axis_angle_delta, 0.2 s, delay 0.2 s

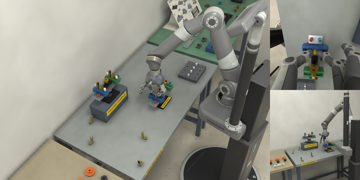R 461 180 135, -2 0 -100, 98 20 -2, 9, tips 0 -17 176, 30 94 176, 0 15 178, -30 103 174. Base. Camera -455 1213 1494, 53 -49 -69, -72 -69 -6

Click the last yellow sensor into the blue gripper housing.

position: 0.0 -0.1 -0.2; rotation: -0.44 0.82 -0.35 0.2; gripper: 1.8; thumb: 0.0 -0.4 0.0; index: 0.0 0.4 -0.2; middle: 0.0 0.5 0.0; ring: 0.0 0.3 -0.2
base: 0.0 0.0 0.0
